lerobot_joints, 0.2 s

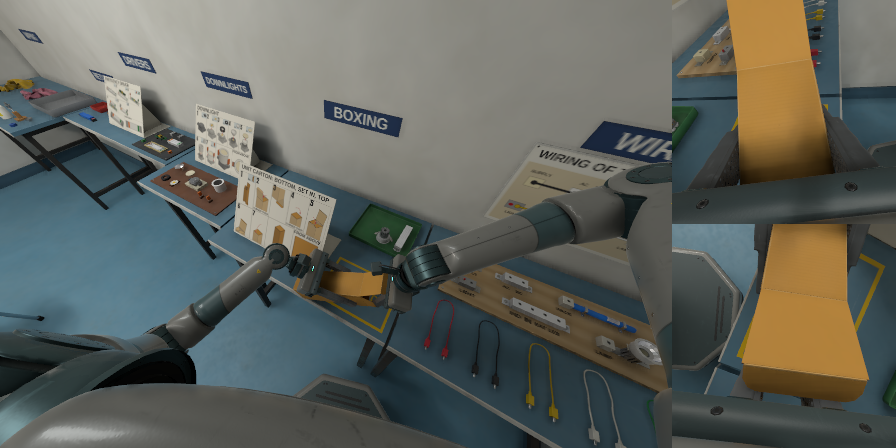R joints 89 26 -126 130 51 -51 -151, 418 -43 109, 9 27 -96, 100 -4 8, 28. L joints 7 30 -29 113 -97 65 -65, 430 25 100, 0 -89 -46, -100 4 -8, 71. Torso joints 831. Base. Camera 131 17 753, 64 14 -76, 21 -98 0
{"right_j1.pos": 89.1, "right_j2.pos": 25.6, "right_j3.pos": -125.7, "right_j4.pos": 129.7, "right_j5.pos": 50.9, "right_j6.pos": -51.2, "right_j7.pos": -150.6, "right_grip.pos": 22, "left_j1.pos": 7.4, "left_j2.pos": 30.0, "left_j3.pos": -28.9, "left_j4.pos": 112.8, "left_j5.pos": -97.4, "left_j6.pos": 65.3, "left_j7.pos": -65.4, "left_grip.pos": 55, "t1.pos": 830.9, "forward.pos": 0.0, "left.pos": 0.0, "turn_left.pos": 0.0}

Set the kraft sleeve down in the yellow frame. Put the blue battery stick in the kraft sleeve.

{"right_j1.pos": 89.4, "right_j2.pos": 26.9, "right_j3.pos": -126.3, "right_j4.pos": 130.3, "right_j5.pos": 50.7, "right_j6.pos": -50.8, "right_j7.pos": -151.3, "right_grip.pos": 22, "left_j1.pos": 7.5, "left_j2.pos": 30.0, "left_j3.pos": -28.9, "left_j4.pos": 112.9, "left_j5.pos": -97.6, "left_j6.pos": 65.4, "left_j7.pos": -65.2, "left_grip.pos": 48, "t1.pos": 831.0, "forward.pos": 0.0, "left.pos": -0.1, "turn_left.pos": 0.0}
